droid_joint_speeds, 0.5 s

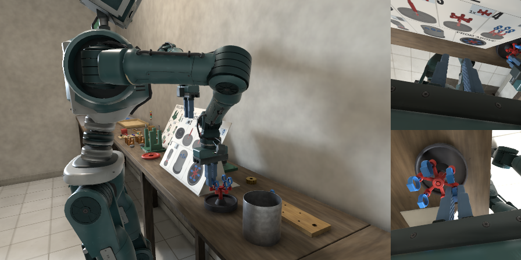R joints 88 29 -121 115 -106 62 -21, 347 -104 90, 0 0 -100, -93 -36 0, 8. L joints 117 44 -111 133 -77 76 -78, 315 140 286, 1 0 -100, 30 -95 1, 25. Torso joints 486. Base. Camera 158 -902 425, 17 97 -19, 98 -18 -2

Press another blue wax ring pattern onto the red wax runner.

[-0.03, -0.01, -0.01, -0.02, -0.03, -0.01, 0.01, 0.84, 0.00, 0.00, 0.00, 0.00, 0.00, 0.00, 0.00, 0.77, 0.001, 0.000, 0.000, 0.000]
